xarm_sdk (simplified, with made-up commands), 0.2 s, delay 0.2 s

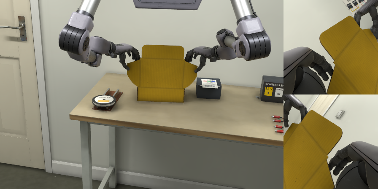R 231 -145 194, 33 37 -87, 58 65 49, 49, tips 15 15 125, 23 79 126, 5 79 125, -14 80 122, -35 80 109. L 230 141 195, 32 -37 -87, -58 65 -49, 50, tips 15 -15 125, 23 -79 125, 5 -79 125, -14 -80 122, -35 -80 110. Base. Camera -1486 43 777, 92 3 -40, 4 -100 3
right.set_servo_cartesian([231.0, -145.2, 194.3, 150.4, -0.3, 138.2])
right.set_gripper_position(438)
right.move_thumb(15.3, 14.8, 124.7)
right.move_index(23.4, 79.4, 125.6)
right.move_middle(5.0, 79.1, 125.0)
right.move_ring(-13.7, 80.0, 121.9)
right.move_little(-34.9, 79.6, 109.3)
left.set_servo_cartesian([229.6, 140.8, 194.9, -150.6, -0.3, -138.2])
left.set_gripper_position(439)
left.move_thumb(15.4, -14.6, 124.5)
left.move_index(23.4, -79.1, 125.3)
left.move_middle(5.0, -79.3, 125.4)
left.move_ring(-13.7, -79.5, 121.6)
left.move_little(-34.9, -79.6, 109.6)
base.move(0.0, 0.0, 0.0)

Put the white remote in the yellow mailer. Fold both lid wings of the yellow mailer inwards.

right.set_servo_cartesian([233.5, -132.9, 182.9, 150.3, -0.8, 150.4])
right.set_gripper_position(437)
right.move_thumb(15.4, 14.5, 124.7)
right.move_index(23.5, 78.7, 125.8)
right.move_middle(5.0, 78.8, 125.4)
right.move_ring(-14.2, 79.8, 121.8)
right.move_little(-34.7, 79.5, 109.3)
left.set_servo_cartesian([232.0, 127.9, 182.2, -150.3, -0.4, -150.2])
left.set_gripper_position(441)
left.move_thumb(15.4, -14.3, 124.5)
left.move_index(23.3, -79.3, 125.4)
left.move_middle(5.0, -79.5, 125.4)
left.move_ring(-14.1, -79.3, 121.6)
left.move_little(-34.7, -79.5, 109.7)
base.move(0.1, 0.1, 0.0)
